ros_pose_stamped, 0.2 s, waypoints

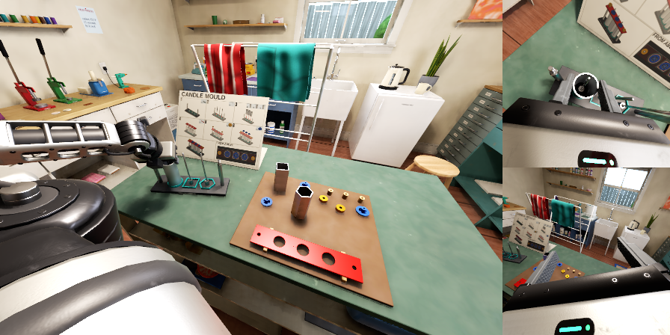R 394 -161 457, 74 66 -7, 63 -66 40, 110. L 277 593 116, 42 48 -77, 75 -66 0, 45. Base. Head 41 38. Camera 105 57 460, 60 52 -61, 66 -75 0
right_pose: {position: {x: 0.3939, y: -0.1611, z: 0.4575}, orientation: {x: -0.615, y: -0.397, z: -0.674, w: 0.106}}
right_gripper: {position: 0.1100}
left_pose: {position: {x: 0.2775, y: 0.5926, z: 0.1162}, orientation: {x: -0.859, y: -0.386, z: -0.307, w: 0.139}}
left_gripper: {position: 0.0449}
base: {forward: 0.0000, left: 0.0000, turn_left: 0.000}
head: {pan: 0.719, tilt: 0.656}

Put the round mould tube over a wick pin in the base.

right_pose: {position: {x: 0.3938, y: -0.1612, z: 0.4574}, orientation: {x: -0.615, y: -0.397, z: -0.674, w: 0.106}}
left_pose: {position: {x: 0.2771, y: 0.5923, z: 0.1166}, orientation: {x: -0.858, y: -0.387, z: -0.308, w: 0.136}}
left_gripper: {position: 0.0345}
head: {pan: 0.717, tilt: 0.656}
